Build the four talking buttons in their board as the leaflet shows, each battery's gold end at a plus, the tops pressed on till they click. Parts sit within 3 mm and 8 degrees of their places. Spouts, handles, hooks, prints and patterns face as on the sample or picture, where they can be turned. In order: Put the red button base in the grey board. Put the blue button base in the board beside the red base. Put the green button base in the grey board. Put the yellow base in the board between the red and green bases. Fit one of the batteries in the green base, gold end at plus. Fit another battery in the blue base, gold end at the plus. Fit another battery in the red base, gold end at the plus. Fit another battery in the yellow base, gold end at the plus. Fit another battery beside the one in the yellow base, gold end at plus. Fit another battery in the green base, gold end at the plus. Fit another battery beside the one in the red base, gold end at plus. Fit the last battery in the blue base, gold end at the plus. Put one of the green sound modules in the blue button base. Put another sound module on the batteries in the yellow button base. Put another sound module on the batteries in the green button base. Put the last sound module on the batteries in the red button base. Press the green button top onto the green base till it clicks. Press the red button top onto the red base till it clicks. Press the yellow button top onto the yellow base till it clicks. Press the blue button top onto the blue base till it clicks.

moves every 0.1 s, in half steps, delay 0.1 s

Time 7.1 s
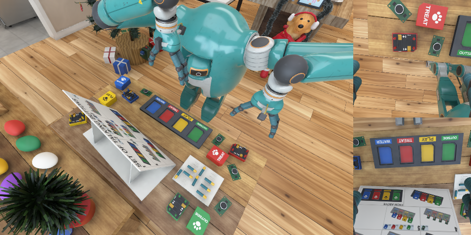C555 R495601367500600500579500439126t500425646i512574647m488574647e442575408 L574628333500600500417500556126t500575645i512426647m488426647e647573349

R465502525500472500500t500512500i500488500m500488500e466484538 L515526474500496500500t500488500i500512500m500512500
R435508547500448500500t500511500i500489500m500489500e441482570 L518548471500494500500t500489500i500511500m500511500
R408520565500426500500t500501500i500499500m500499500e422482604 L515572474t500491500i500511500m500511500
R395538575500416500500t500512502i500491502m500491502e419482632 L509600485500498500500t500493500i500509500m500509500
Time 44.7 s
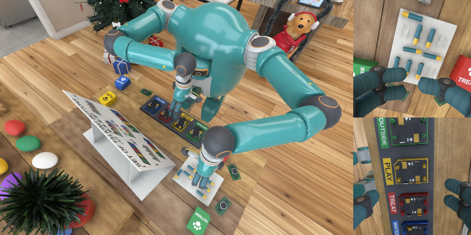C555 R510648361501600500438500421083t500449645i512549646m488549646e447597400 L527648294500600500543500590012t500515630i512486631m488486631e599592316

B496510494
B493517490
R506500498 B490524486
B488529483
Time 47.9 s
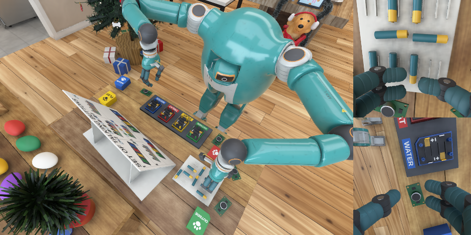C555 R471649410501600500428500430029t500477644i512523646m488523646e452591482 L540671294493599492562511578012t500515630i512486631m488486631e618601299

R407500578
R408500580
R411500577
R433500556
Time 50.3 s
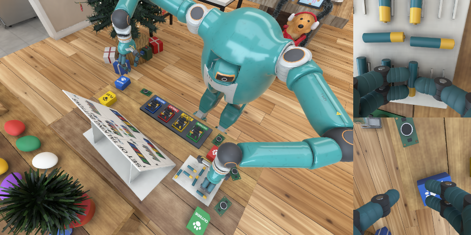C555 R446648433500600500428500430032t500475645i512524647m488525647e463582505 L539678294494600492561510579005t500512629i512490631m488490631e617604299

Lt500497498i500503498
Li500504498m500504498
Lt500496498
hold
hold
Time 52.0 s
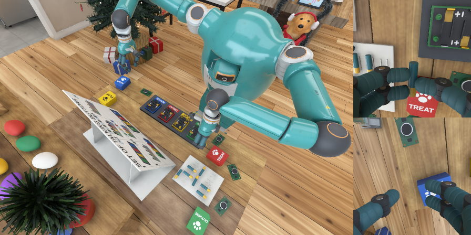C555 R446648433500600500428500430032t500475645i512524647m488525647e463582505 L533661335495599484561515578004t500512630i512490631m488490631e594599301

L485512582
L490520550
L498516520500500500500
hold
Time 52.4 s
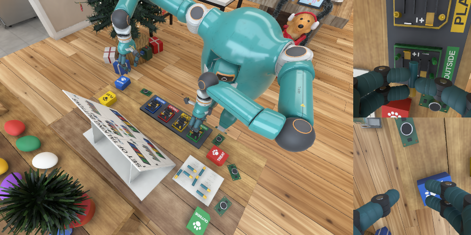C555 R446649433500600500428500430032t500475645i512524647m488525647e463582505 L530664350497598481561517577004t500512630i512490631m488490631e582603305

hold
L498500501
L500500500
L507504501e501494497
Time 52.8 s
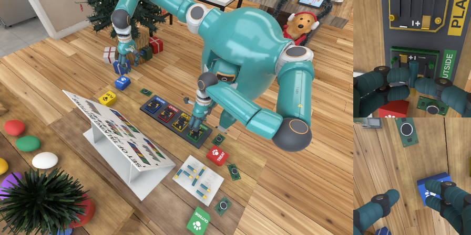C555 R446648433500600500428500430032t500475645i512524647m488525647e463582505 L530664350496598481561517577004t500512630i512490631m488490631e582603305

L513508501
L513514501
L511518500
L506524500
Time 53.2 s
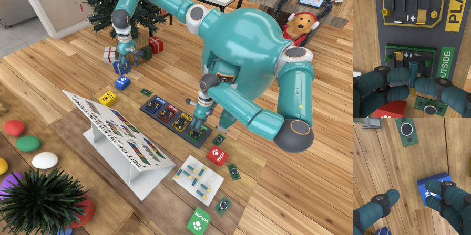C555 R446648433500600500428500430032t500475645i512524647m488525647e463582505 L533668350496598481561517577004t500512630i512490631m488490631e584603304

L502522499
L500516500
L500510500
L498504501
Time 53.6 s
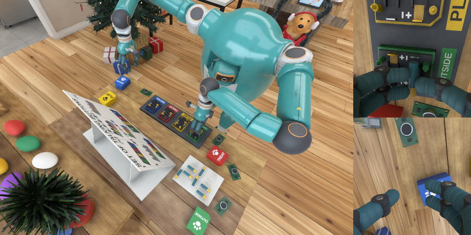C555 R446648433500600500428500430032t500475645i512524647m488525647e463582505 L533671350496598481561517577004t500512630i512490631m488490631e584606304

L496502502
L496504502
L500508500
L502510499
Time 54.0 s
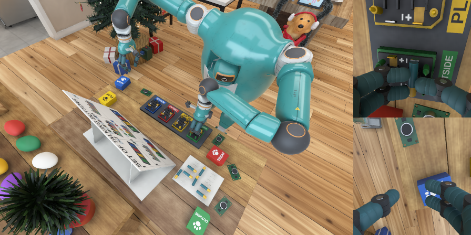C555 R446648433500600500428500430032t500475645i512524647m488525647e463582505 L533672350496598481561517577004t500512630i512490631m488490631e583606305

L502510499
hold
hold
L500502500t500496498i500504498m500503498
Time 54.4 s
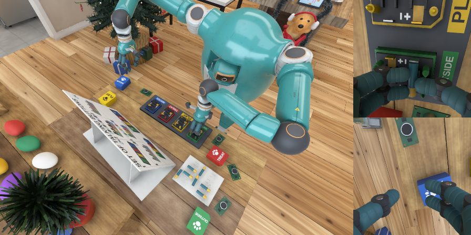C555 R446649433500600500428500430032t500475645i512524647m488525647e463582505 L533672350496598481561517577005t500512629i512490631m488490631e584607305

L500500500t500499499i500501499m500501499
L500496500t500501500i500499500m500499500
L501494502t500502500i500498500m500498500
L503488503509498505500t500504500i500496500m500496500
L507486506516498508500t500503500i500496500m500496500
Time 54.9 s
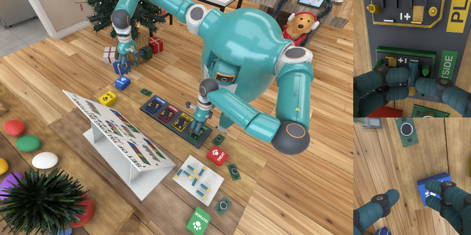C555 R446649433500600500428500430032t500475645i512524647m488525647e463582505 L533671351495599484560516578009t500514629i512488631m488488631e585606304

L510490509519500503500
L509496511516500496500m500499500
L506502508508500494500
L502508506
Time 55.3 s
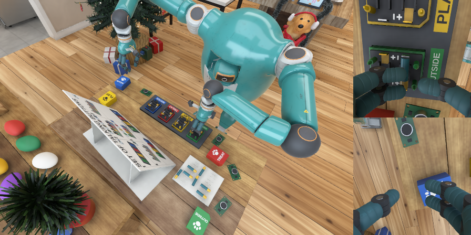C555 R446648433500600500428500430032t500475645i512524647m488525647e463582505 L535670353496600494560507580013t500515629i512485631m488486631e589606302

L501516502
L500522500
L499528498
L499534498500500500500
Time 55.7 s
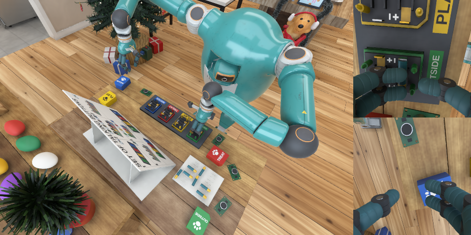C555 R446648433500600500428500430032t500475645i512524647m488525647e463582505 L534672353495600494560508580011t500515629i512487628m488488628e589608303

L502532499m500497504
Li500496505m500495506
L503528503i500495507m500494507
Li500494508m500493508
L505524502i500493509m500492509
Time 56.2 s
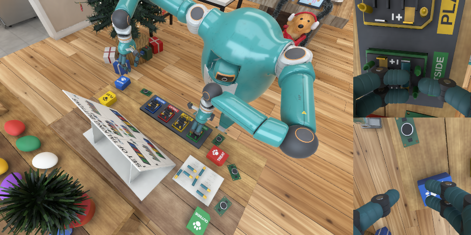C555 R446649433500600500428500430032t500475645i512524647m488525647e463582504 L534673353494600493560509580009t500515629i512489625m488489625e589609303

L503512503i500492510m500491510
L503498503i500491510m500490511
L502494499i500491509m500490510
L499490498i500493507m500491508
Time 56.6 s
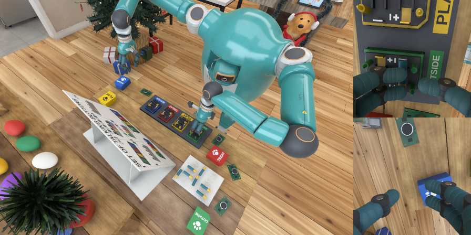C555 R446649433500600500428500430032t500475645i512524647m488525647e463582505 L535671353495600494560508580014t500515629i512484634m488484633e589608303

L498480496m500493505
L498466494i500497502
L495456483i500504495m500503496
L492458464i500505494m500506494
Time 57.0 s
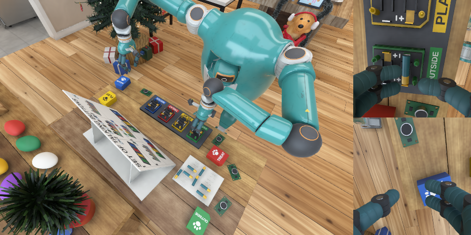C555 R446648433500600500428500430032t500475645i512524647m488525647e463582505 L534663350495600494560508580017t500516629i512483634m488481635e590603302

L483474429498502501500i500504495m500506494
L476492397i500502498
L475502385498502501500e542488491
L475506385
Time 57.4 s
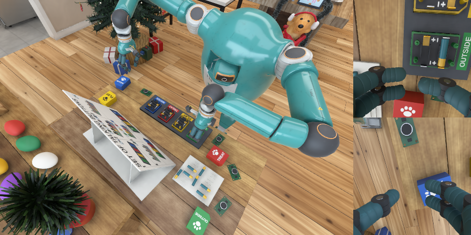C555 R446648433500600500428500430032t500475645i512524647m488525647e463582505 L529661332495600494561508579013t500515629i512485631m488485630e598600300

L475520383496502502500
L476538391
L482546416
L487544449
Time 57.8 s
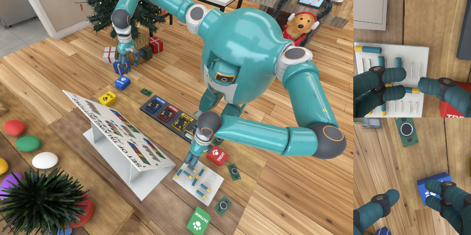C555 R446648433500600500428500430032t500475645i512524647m488525647e463582505 L524667310494600493562509578013t500515629i512485631m488485630e601603300

L495528478496500502500
hold
hold
L499508498
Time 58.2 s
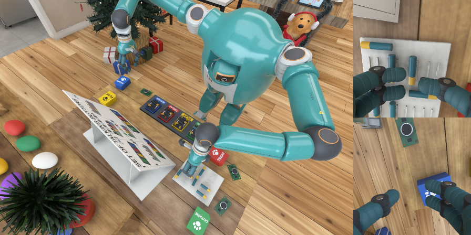C555 R446648433500600500428500430032t500475645i512524647m488525647e463582505 L523671307494599492562511578013t500515629i512485631m488485630e601604300

L498518496
L499524498
L500526500
L502524499
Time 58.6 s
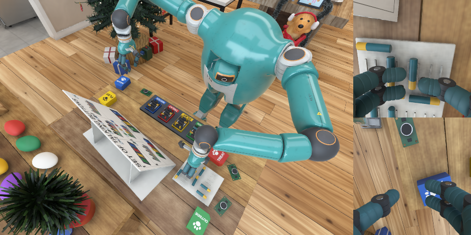C555 R446648433500600500428500430032t500475645i512524647m488525647e463582505 L523675307494599492561511578013t500515629i512485631m488485630e600607300

L502518499
hold
hold
Lt500497500i500505500m500504500
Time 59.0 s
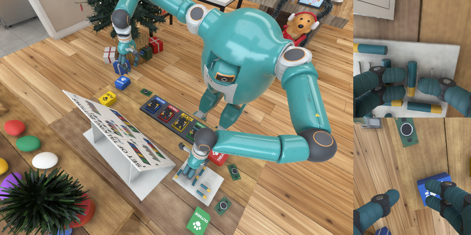C555 R446648433500600500428500430032t500475645i512524647m488525647e463582505 L523677307493599492561511578013t500515629i512485631m488485630e600608300

Lt500496500m500505500
L500502500i500505500m500505500
Lt500496500i500505500m500505500
Lt500501500i500500499m500505500
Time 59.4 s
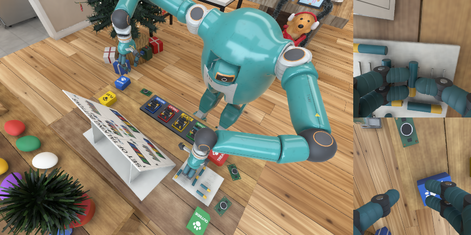C555 R446648433500600500428500430032t500475645i512524647m488525647e463582505 L523677307493599492561511578005t500512630i512490631m488490631e600608300

Lt500500499i500501499m500501499
Lt500498498i500503498m500502498
Lt500496497i500504498
L501502502t500496498i500505498m500504498
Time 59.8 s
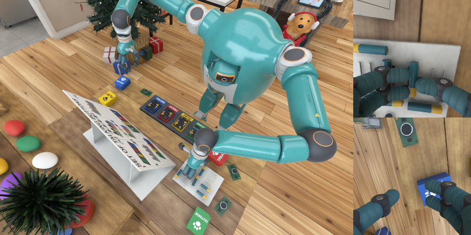C555 R446648433500600500428500430032t500475645i512524647m488525647e463582505 L523677307493599492561511578005t500512629i512490631m488490631e600608300

Lt500495498
hold
hold
L501494502t500496498
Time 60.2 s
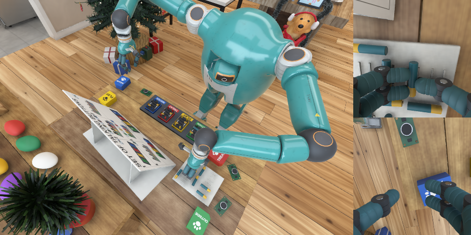C555 R446648433500600500428500430032t500475645i512524647m488525647e463582505 L523677307493599492561511578005t500512629i512490631m488490631e600608300

L499486503
L489472515
L479460537
L461450573497500499500
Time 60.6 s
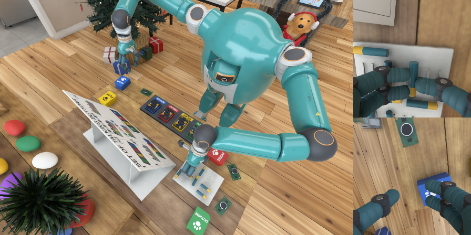C555 R446648433500600500428500430032t500475645i512524647m488525647e463582505 L521672311493599492562511578005t500512629i512490631m488490631e598606300

L447448600
L438452617497500499500
L439460619497500499500
L439478619495500498500e399486549
